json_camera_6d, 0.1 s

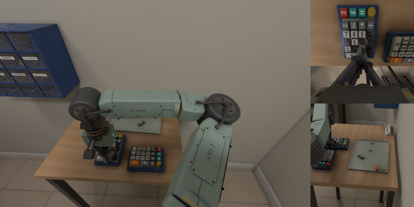R -177 192 498, 0 78 63, 100 3 -4, 0. Base. Camera 510, 0 -78 -62
{"arm": {"position": [-0.177, 0.192, 0.498], "rotation": [0.051, -0.627, 0.777, 0.999, 0.033, -0.039], "gripper": 0.000}, "base": [0.000, 0.000, 0.000]}

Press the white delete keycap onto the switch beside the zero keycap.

{"arm": {"position": [-0.177, 0.191, 0.495], "rotation": [0.051, -0.622, 0.781, 0.999, 0.034, -0.039], "gripper": 0.000}, "base": [0.000, 0.000, 0.000]}
